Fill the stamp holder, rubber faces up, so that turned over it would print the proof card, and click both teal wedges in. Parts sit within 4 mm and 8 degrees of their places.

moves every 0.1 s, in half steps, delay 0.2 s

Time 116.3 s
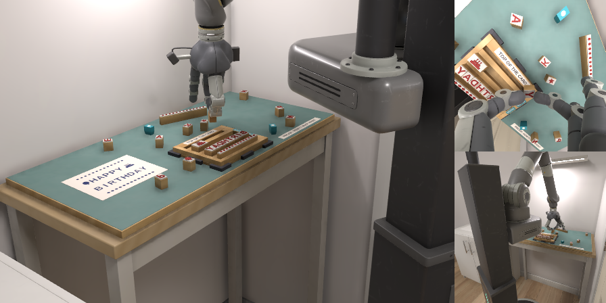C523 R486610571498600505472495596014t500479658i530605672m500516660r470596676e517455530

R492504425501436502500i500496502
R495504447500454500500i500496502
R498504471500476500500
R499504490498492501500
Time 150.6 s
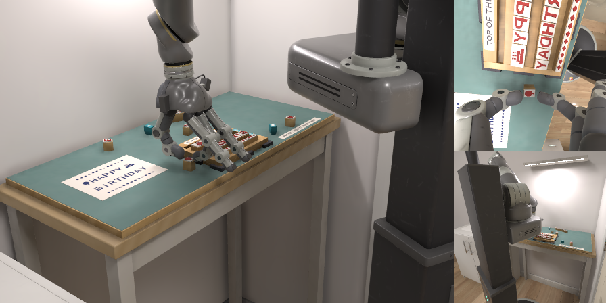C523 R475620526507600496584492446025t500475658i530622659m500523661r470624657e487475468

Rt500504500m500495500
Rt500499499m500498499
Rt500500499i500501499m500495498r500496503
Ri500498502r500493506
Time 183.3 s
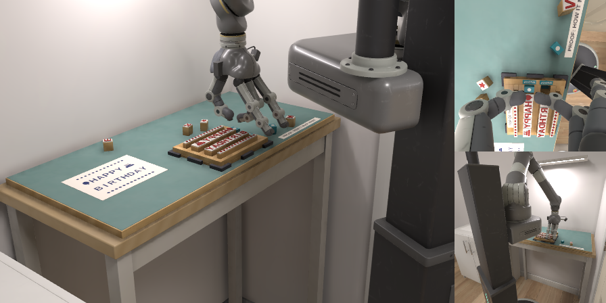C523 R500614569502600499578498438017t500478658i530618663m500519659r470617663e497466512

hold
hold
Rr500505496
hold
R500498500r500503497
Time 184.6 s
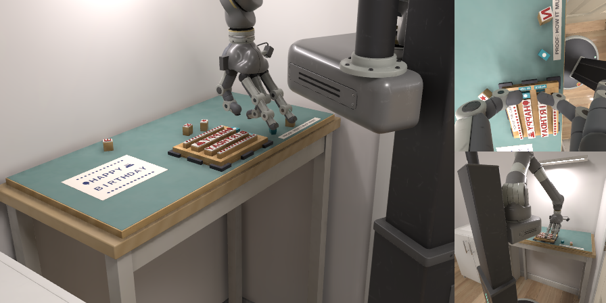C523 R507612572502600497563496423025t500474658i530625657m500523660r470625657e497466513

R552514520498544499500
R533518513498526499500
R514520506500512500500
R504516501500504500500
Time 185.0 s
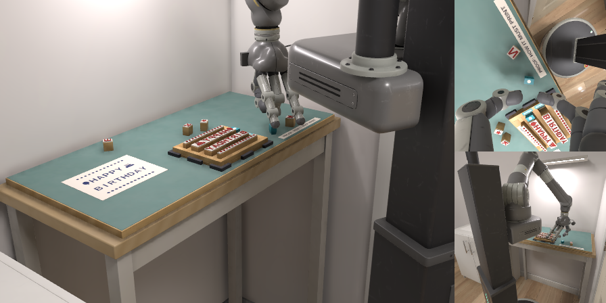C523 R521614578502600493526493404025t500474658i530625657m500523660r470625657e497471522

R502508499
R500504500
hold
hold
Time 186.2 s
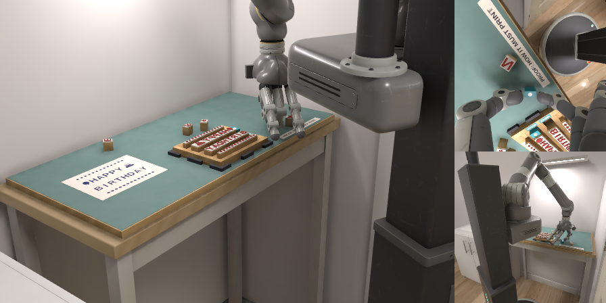C523 R523622579501600492521492403019t500477658i530625657m500520660r470625657e495477527

Rt500498500m500499500
Rt500500499i500499501m500497498r500498502
Rt500501498i500496503m500495497r500493506
Ri500494505
Rt500503499i500494505m500496499r500492506
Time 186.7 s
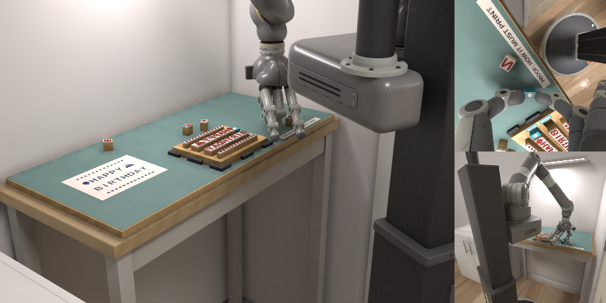C523 R523622579501600492521492403016t500478658i530624658m500517660r470624658e495477527

R500496500i500492506r500493506
R500486500r500493505
R499476498t500503499i500494504m500495499r500494504
R496466495500494500500t500504499i500494504m500494498r500499500
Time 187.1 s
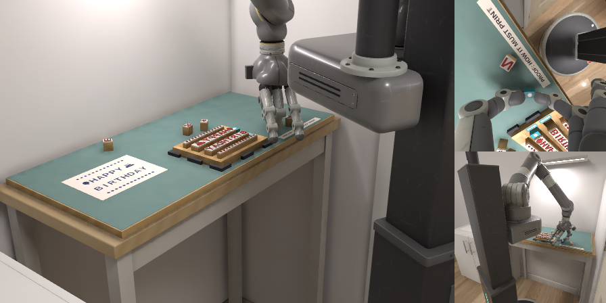C523 R523621579501600492521492403015t500479658i530615665m500517660r470615665e495477527

R488460489500486500500t500504498i500492505m500493497r500503498
R476464476499468498500t500505498i500492505m500492496r500505497
R461474461499448498500i500492505m500491496r500502498
R450488452500436500500i500492504r500499500
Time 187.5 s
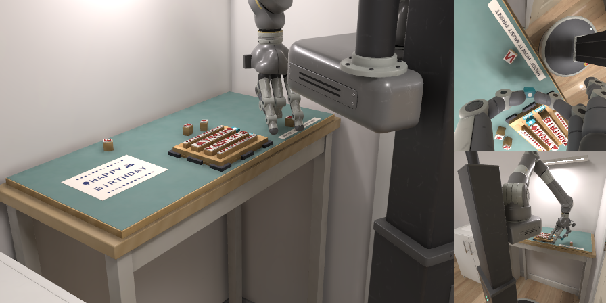C523 R521614577502600493529492405014t500479658i530608670m500517661r470609670e497471522

R450498452500434500500i500494503r500498501
R459504460498446499500i500495502r500493504
R469504472498460501500i500495502r500492504
R483504484500478500500
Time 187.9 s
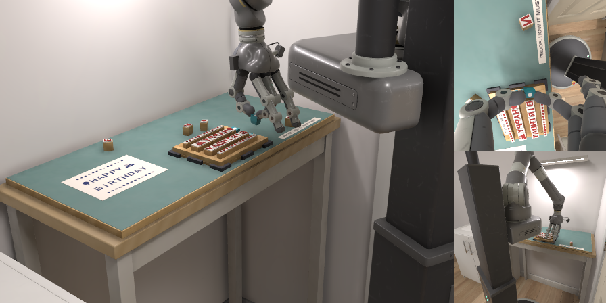C523 R511612567506600495569492428014t500479658i530599674m500517661r470608670e498464512

R496504493r500494503
R499502498m500491495r500494503
hold
hold
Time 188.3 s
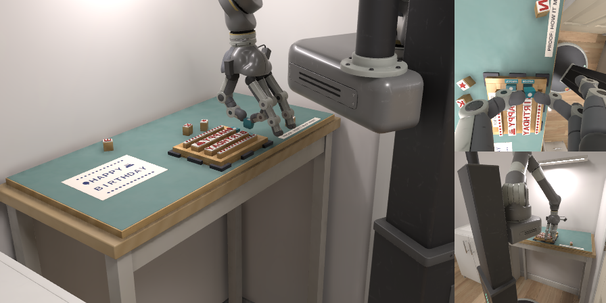C523 R508612564507600495578492438014t500479658i530595676m500517661r470599674e497463509

hold
R496508501488498489500
R494516502479498479500
R494520500485498484500
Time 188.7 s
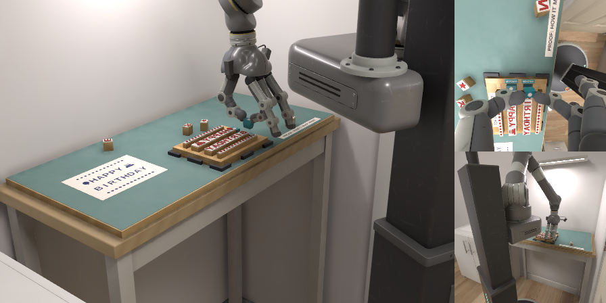C523 R508613564508600494578490438014t500479658i530595676m500517661r470596676e497464510

R495518497
R501512496
R501510498503500503500
R500508500504500505500
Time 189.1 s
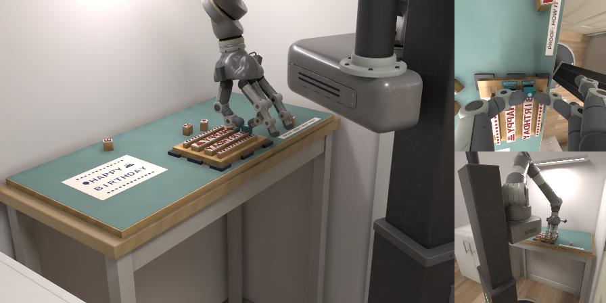C523 R507617563517597485577478441014t500479658i530595676m500517661r470595676e491473511

R502506501503500503500t500504498m500493496r500499500
R502508501502500501500t500501500m500498499
Rt500499501m500501500r500501500
Rt500497501m500501500r500501500
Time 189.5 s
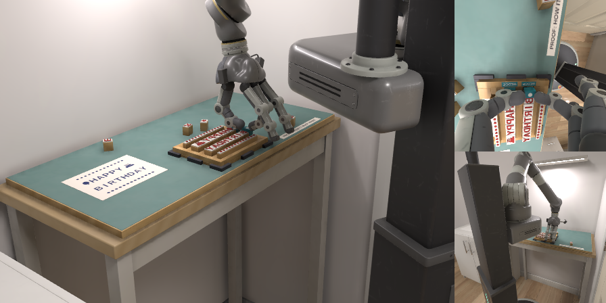C523 R507618564514598488578481440014t500480657i530595676m500518661r470594676e492472511

R501506498t500496501m500502499
Rm500502500
Rt500496502
Rt500495503
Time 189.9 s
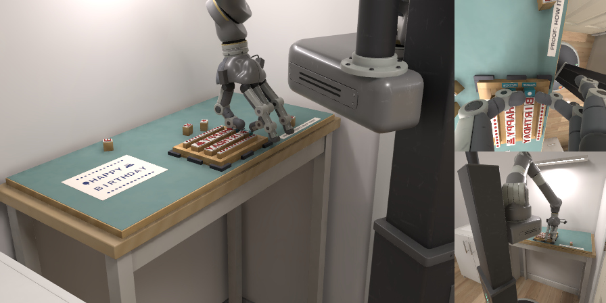C523 R507618564514598488578481440016t500480656i530595676m500519661r470596676e492472512

R499504498500500500500t500495503
R501500498507500508500t500494504
R504498499513500517500
R504494499516500520500t500495503
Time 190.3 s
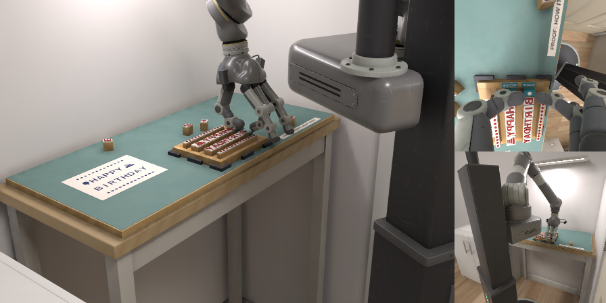C523 R507618564513599489578483440018t500478656i530595676m500520661r470596676e492472512

R504492499516502520500
R504494501512502511500t500502499i500514493m500501499r500514492
Rt500504498i500517491r500520488
Ri500517490m500500499r500520487
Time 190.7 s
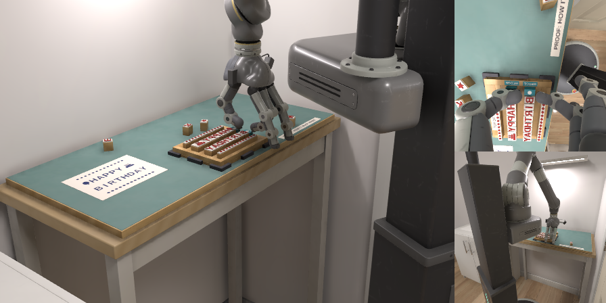C523 R508617564499600500578501438024t500473660i530595676m500520661r470596676e501462515

Rt500505499i500520486m500496500r500518486
Rt500505500m500495500
Rm500495500
Rt500504500m500495500r500503498
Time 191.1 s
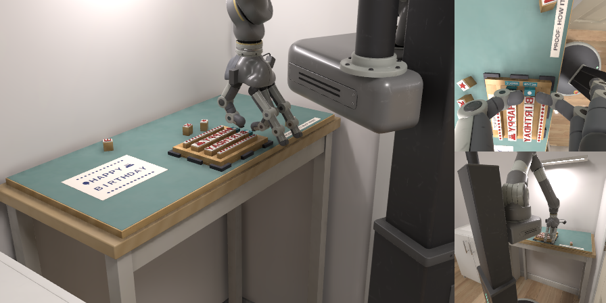C523 R508617564499600501578502438016t500478658i530622659m500518660r470622659e502461516

Rt500504500m500495500
Rt500504500m500495500
Rt500504500m500495500
Rt500505499m500495500
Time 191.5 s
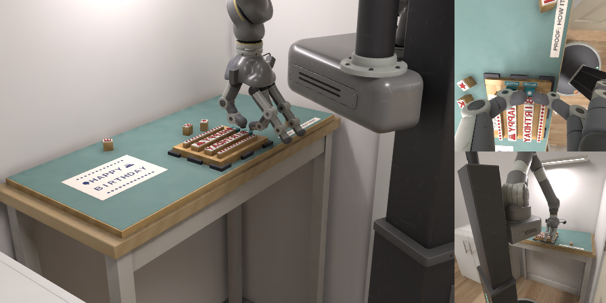C523 R508617564499600501578502438006t500482658i530623659m500512660r470625657e502461516

Rt500505499
Rt500505500
Rt500505500
R500504500t500500499m500498499
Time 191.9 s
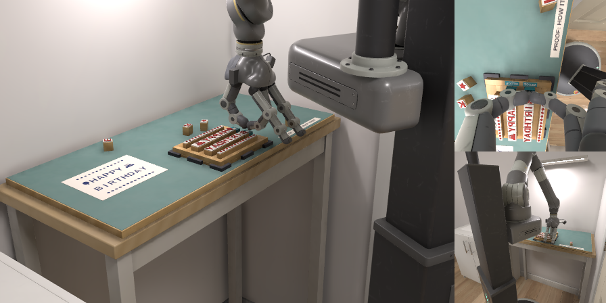C523 R508617564499600501578502438000t500487658i530623659m500508660r470625657e502461516

R500510500t500501498i500499501m500495498r500496504
R500516500t500501498i500497503r500493506
R500516500i500496503m500496498r500493506
R499518498t500504498i500496503m500493497
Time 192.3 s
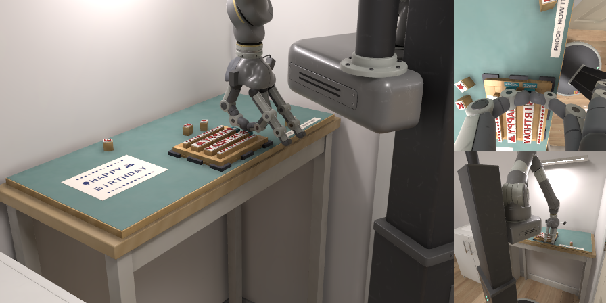C523 R508618564499600501578502438000t500487658i530622659m500507660r470623658e502462516

R499524498t500511494i500497503m500483489r500496503
R500530500t500517490i500492506m500474482r500494504
R502534499t500518490m500472481r500492506
R503532497i500492506m500473483r500492505
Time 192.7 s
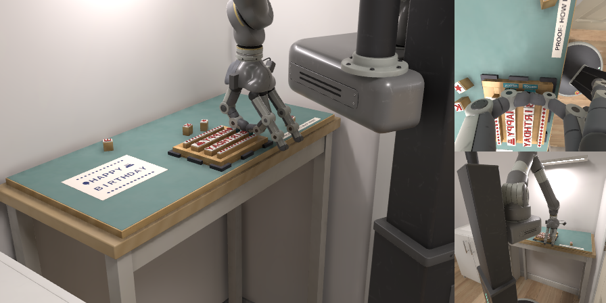C523 R508620564498600502578503438000t500489654i530616664m500506656r470615665e501463518

Ri500492505r500492505
R502516499i500493504r500492505
R504500499r500492505
R504488499i500495503r500493504
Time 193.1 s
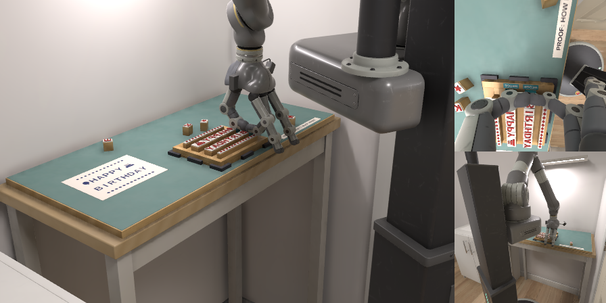C523 R508620564498600502578503438000t500489653i530607670m500506655r470607670e501463519

R502480499i500495503r500496502
R499476498t500511493i500501499m500481487r500504497
R499480498t500497500i500513491m500500497r500515491
R500486500t500486503i500516489m500515501r500518488
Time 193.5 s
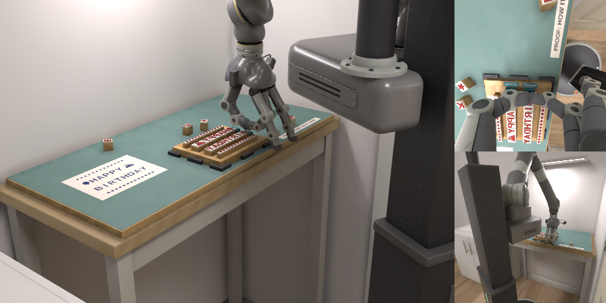C523 R508617564499600501578502438000t500490656i530601674m500506658r470599675e502462516

R500490500t500486502i500516489m500517502r500516489
R500494500i500512491r500512490
Rt500494500i500509493r500508493
hold
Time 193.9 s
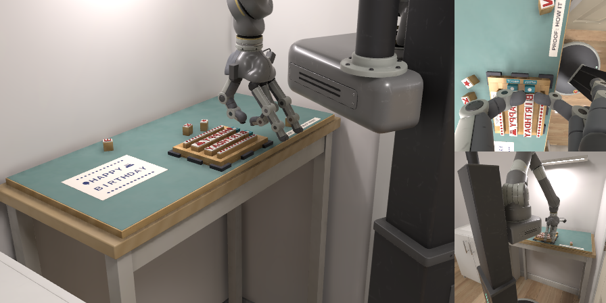C523 R508614564499600501578502438017t500479658i530618662m500519659r470619662e503459514

hold
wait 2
R500494500
R502486499t500497500m500504500
R502468501t500488501m500512500
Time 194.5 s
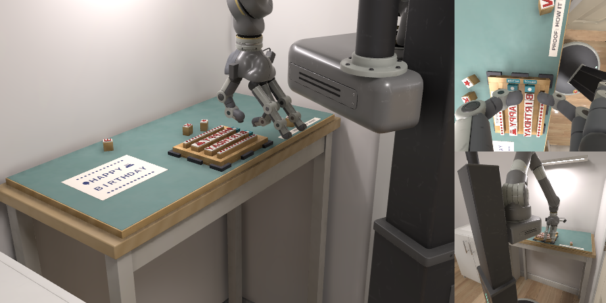C523 R508614564499600501578502438025t500475658i530625657m500523660r470624657e503459514

R504452501t500485508m500520513
R506440500t500476518m500524518
R509434503t500472516m500527515
R512432505t500477510
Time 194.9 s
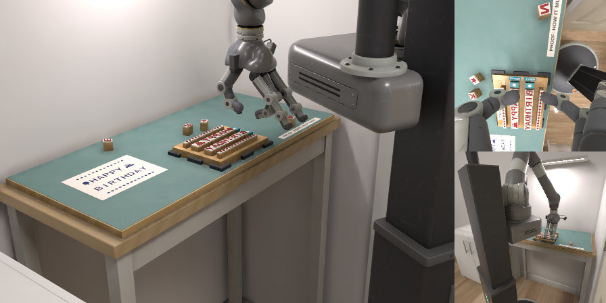C523 R508607564498600501578502438043t500466660i530625657m500533663r470624657e506455509

R516434506498500499500
R518438505
R516446506
R512464505499500496500
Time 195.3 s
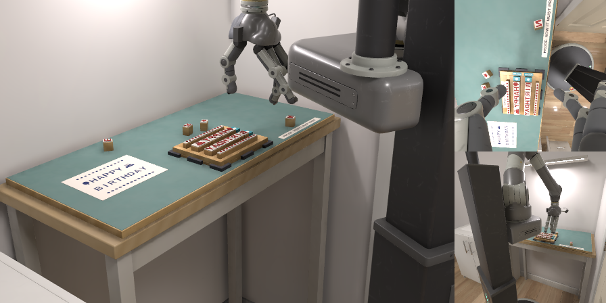C523 R511592564498600501578502438098t500438677i530625657m500559678r470624657e513447502

R507482504
R502494501
R500498500
hold
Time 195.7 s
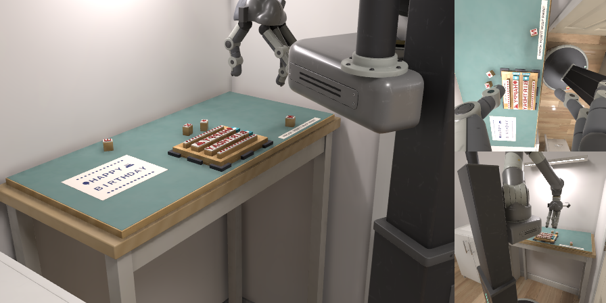C523 R514584565500600500578500438099t500437676i530625657m500560678r470624657e518443498

hold
hold
hold
hold
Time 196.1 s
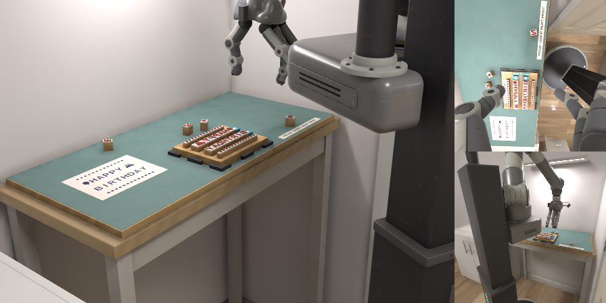C523 R514584565500600500578500438099t500437676i530625657m500560678r470624657e518443498

hold
hold
hold
hold
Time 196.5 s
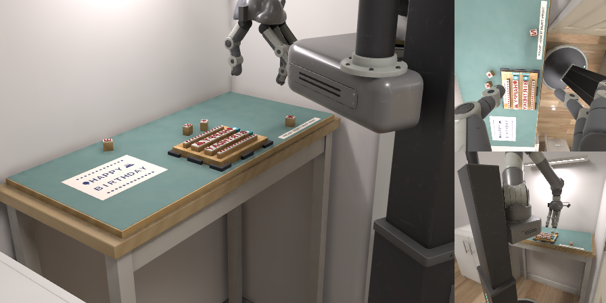C523 R514584565500600500578500438099t500437676i530625657m500560678r470624657e518443498

hold
hold
hold
hold
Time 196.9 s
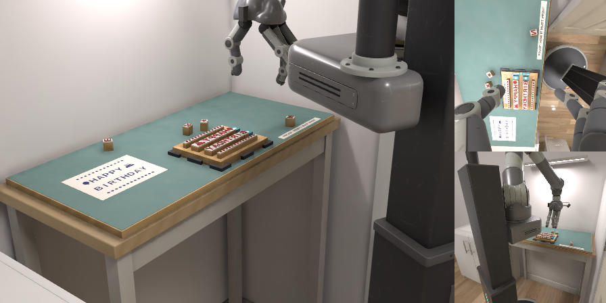C523 R514584565500600500578500438099t500437676i530625657m500560678r470624657e518443498

done
